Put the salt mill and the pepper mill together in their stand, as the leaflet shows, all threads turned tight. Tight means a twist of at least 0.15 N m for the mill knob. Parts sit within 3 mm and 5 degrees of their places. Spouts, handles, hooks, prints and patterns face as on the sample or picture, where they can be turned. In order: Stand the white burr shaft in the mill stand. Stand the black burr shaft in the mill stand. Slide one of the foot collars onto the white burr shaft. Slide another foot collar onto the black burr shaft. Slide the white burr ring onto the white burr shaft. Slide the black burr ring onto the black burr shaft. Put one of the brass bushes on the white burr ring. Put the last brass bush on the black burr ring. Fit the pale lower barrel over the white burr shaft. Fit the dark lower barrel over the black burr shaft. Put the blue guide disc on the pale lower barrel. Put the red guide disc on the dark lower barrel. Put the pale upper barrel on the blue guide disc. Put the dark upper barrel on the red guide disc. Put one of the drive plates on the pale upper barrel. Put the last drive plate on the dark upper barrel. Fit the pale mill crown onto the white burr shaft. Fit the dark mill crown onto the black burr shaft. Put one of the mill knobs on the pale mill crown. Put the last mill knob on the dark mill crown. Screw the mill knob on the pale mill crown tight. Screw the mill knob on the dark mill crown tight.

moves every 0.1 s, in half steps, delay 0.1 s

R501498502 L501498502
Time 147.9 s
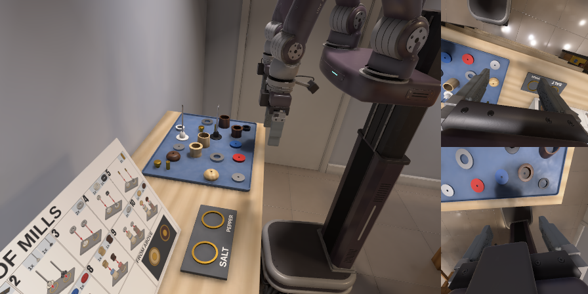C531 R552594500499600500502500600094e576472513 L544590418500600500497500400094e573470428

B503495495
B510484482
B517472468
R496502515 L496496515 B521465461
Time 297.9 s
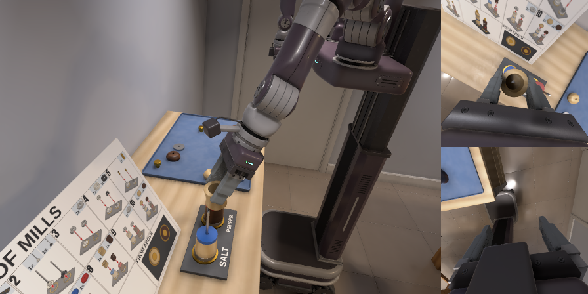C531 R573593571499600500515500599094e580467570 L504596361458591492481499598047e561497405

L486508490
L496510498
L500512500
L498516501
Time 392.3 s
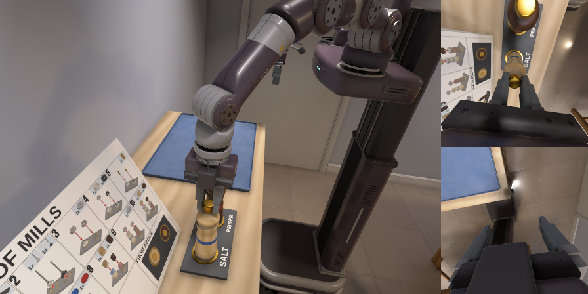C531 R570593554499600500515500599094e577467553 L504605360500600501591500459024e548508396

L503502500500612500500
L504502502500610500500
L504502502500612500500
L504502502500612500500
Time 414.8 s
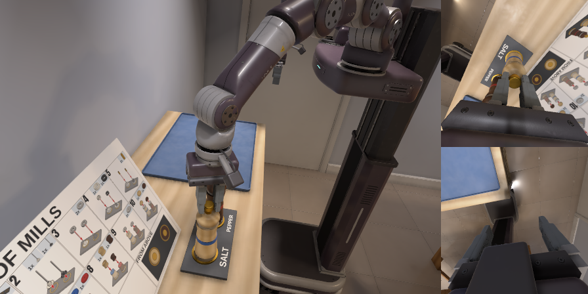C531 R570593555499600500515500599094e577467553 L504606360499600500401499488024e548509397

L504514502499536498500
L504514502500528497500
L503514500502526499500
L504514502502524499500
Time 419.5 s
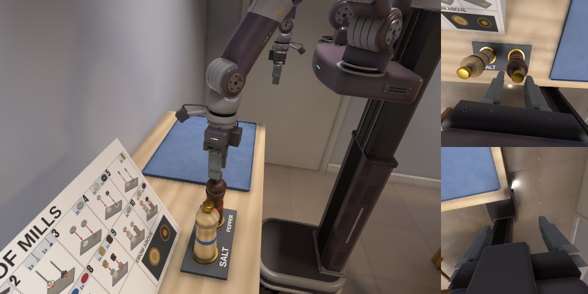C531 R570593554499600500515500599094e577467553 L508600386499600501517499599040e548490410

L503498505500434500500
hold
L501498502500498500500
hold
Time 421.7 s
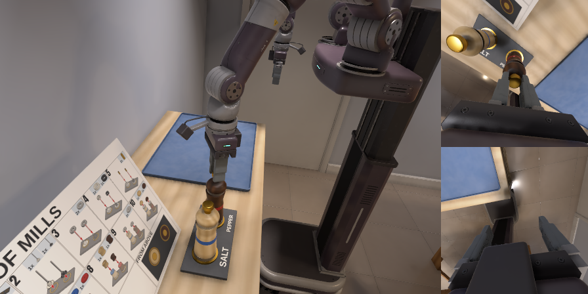C531 R570593554499600500515500599094e577467553 L508604387500600501490499599024e546494410

L503502500501610502500
L503502500501612502500
L503502500500612500500
L504502502502612499500
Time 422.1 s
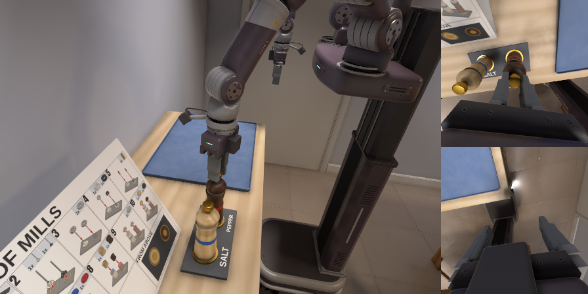C531 R570593554499600500515500599094e577467553 L508604387500600501558499581024e546494410

L504502502502612499500
L504502502502610499500
L504502502502612499500
L504502502502612499500
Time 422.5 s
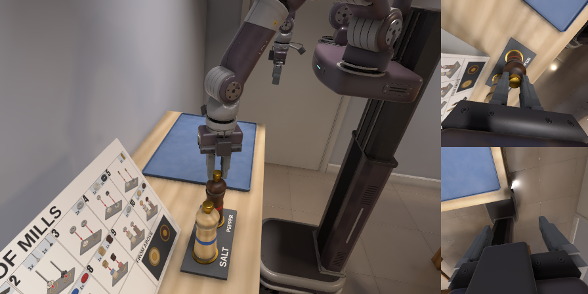C531 R570593554499600500515500599094e577467553 L508604387501600501600499501024e546494410

L503504500502610499500
L503504500502610499500
L504504502500612500500
L504504502500612500500
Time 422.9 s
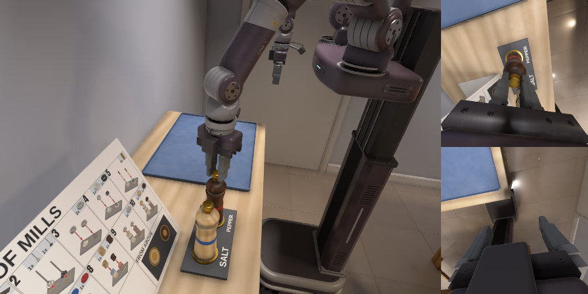C531 R570593554499600500515500599094e577467553 L508605387501600501568500427024e546494410

L503504500502612499500
L503504500502610499500
L503504500500612500500
L504504502500612500500
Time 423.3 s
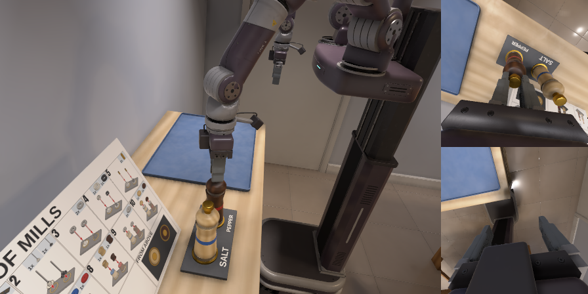C531 R570593554499600500515500599094e577467553 L508605387501600500502500400024e546494410

L504504502500612500500
L503504500502612499500
L503504500502612499500
L504504502500612500500
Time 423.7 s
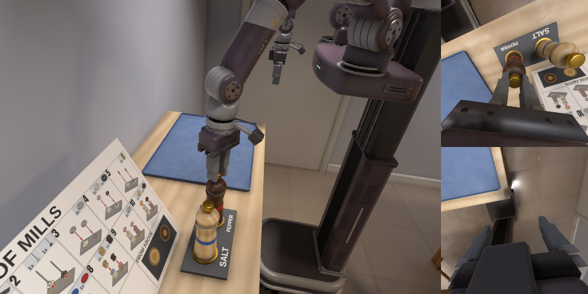C531 R570593554499600500515500599094e577467553 L508605387501600500421501439024e546494410

L504504502500612500500
L503504500502612499500
L503504500502610499500
L504504502500610500500
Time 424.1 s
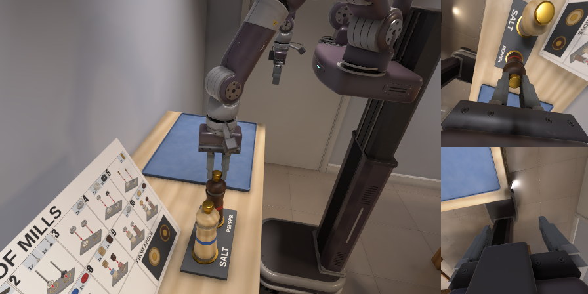C531 R570593554499600500515500599094e577467553 L508605387500600500402500518024e546494410

L504504502500606500500
L503504500502566499500
hold
hold
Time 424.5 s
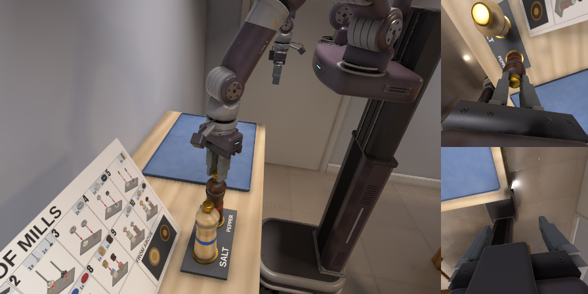C531 R570593554499600500515500599094e577467553 L508605387500600501429500571024e546494410

L504504502500500500500
hold
hold
L503498500500500500500
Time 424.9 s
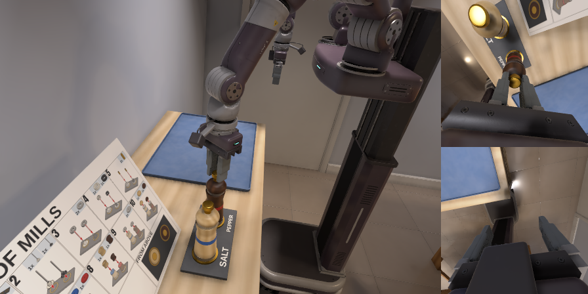C531 R570593554499600500515500599094e577467553 L508605387500600500430500571024e546494410

hold
hold
hold
L503498500500500500510
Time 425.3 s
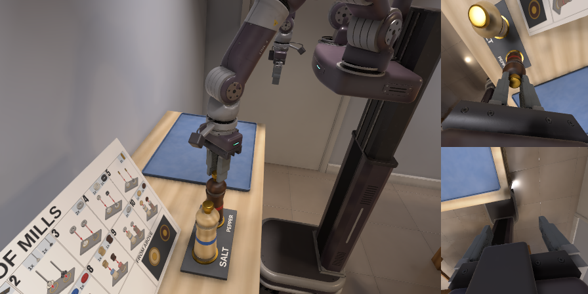C531 R570593554499600500515500599094e577467553 L508605387500600501430499571024e546494410

L501498502500500500509
L501498502500496500500
L501500502500462500500
L503500500499418498500
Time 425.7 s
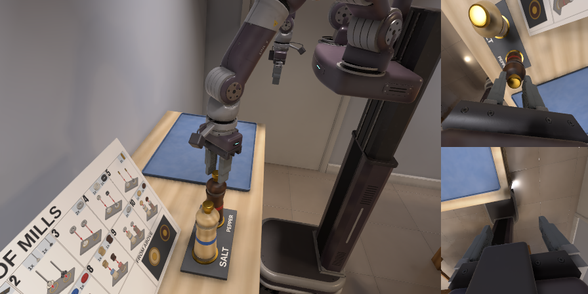C531 R570593554499600500515500599094e577467553 L508605387500600501422499563033e546494410

L504498502497394500500
L502496503498390501500
L501498502500388500500
L503498500500388500500
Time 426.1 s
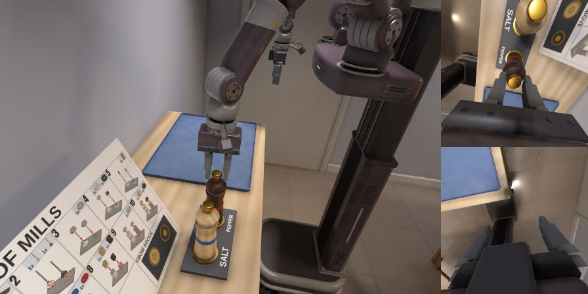C531 R570593554499600500515500599094e577467553 L508605387500600500401500486033e546494410

L503498500499390498500
L504498502499390498500
L504498502498390501500
L501496502498390501500
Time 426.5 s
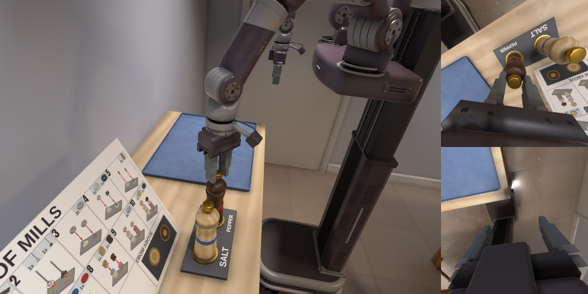C531 R570593554499600500515500599094e577467553 L508605387501600500435501424033e546494410

L501498502500390500500
L501498502500388500500
L503498500500388500500
L503498500500388500500
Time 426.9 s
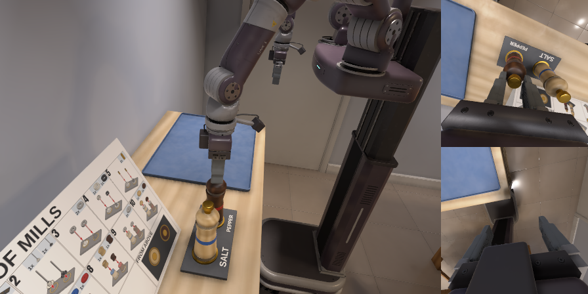C531 R570593554499600500515500599094e577467553 L508605387501600500512500401033e546494410

L504498502500388500500
L502496503499390498500
L502496503499390498500
L501498502498390501500
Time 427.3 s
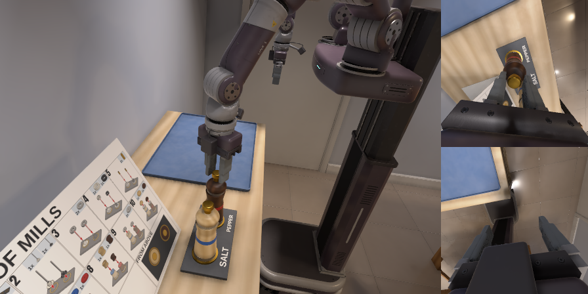C531 R570593554499600500515500599094e577467553 L508605388502600501588499452033e546494410

L503498500498390501500
L503498500500388500500
L503498500500390500500
L501498502498390501500
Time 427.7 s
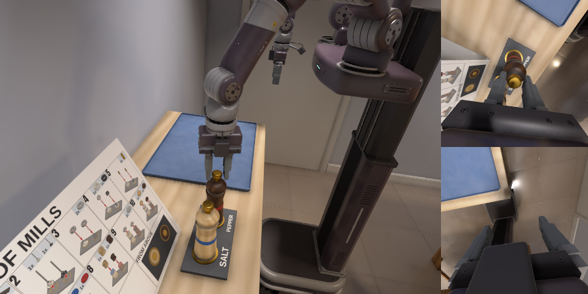C531 R570593554499600500515500599094e577467553 L508605387501600501595498532033e546494410

L502498503498390501500
L502498503500390500500
L503498500500388500500
L503498500498388501500
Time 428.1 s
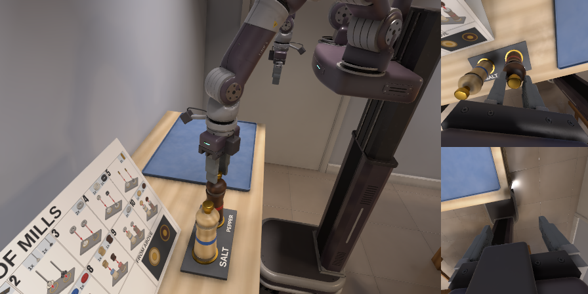C531 R570593554499600500515500599094e577467553 L508605387500600501540499592033e546494410

L503498500498388501500
L501496502500390500500
L501496502500428500500
L501498502499472498500
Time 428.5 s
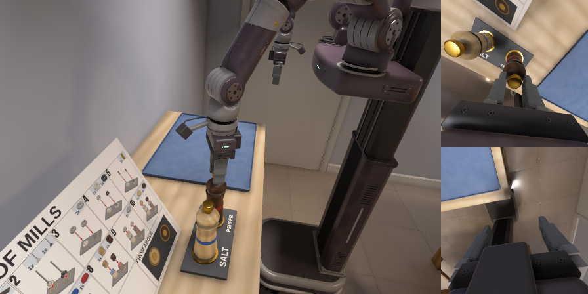C531 R570593554499600500515500599094e577467553 L508605387500600501472499596033e546494410

hold
hold
L503498500500502500467
hold
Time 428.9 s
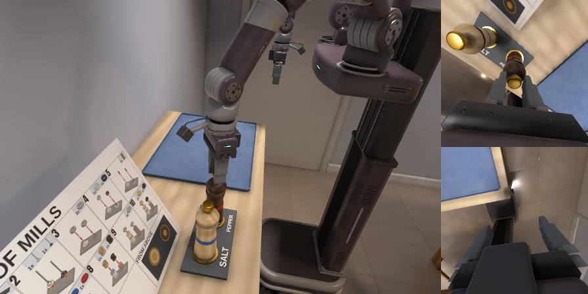C531 R570593554499600500515500599094e577467553 L508605387501600501467500594025e546494410

hold
hold
L502496503498502501500
L502498503501536502500
L503498500501582502500
